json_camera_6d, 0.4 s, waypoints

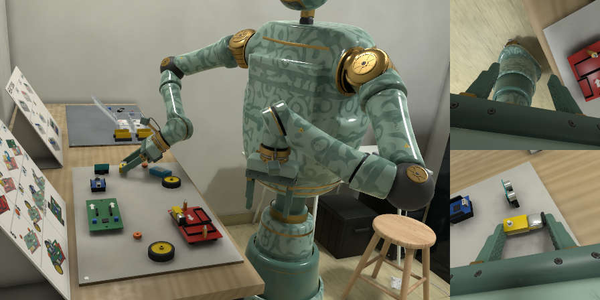R -322 47 1368, -83 55 7, -15 -34 93, 63. L 99 134 971, -8 94 33, -93 -19 31, 78. Base. Camera 1410, 9 -94 -33
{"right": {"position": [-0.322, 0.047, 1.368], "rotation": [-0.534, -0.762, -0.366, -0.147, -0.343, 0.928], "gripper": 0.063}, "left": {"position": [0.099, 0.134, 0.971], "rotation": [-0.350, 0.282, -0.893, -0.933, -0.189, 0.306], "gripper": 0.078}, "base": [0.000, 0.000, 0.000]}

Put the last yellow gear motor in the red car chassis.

{"right": {"position": [-0.294, 0.006, 1.326], "rotation": [-0.581, -0.806, -0.114, -0.011, -0.131, 0.991], "gripper": 0.053}, "left": {"position": [0.099, 0.134, 0.971], "rotation": [-0.350, 0.282, -0.893, -0.933, -0.189, 0.306], "gripper": 0.078}, "base": [0.000, 0.000, 0.000]}
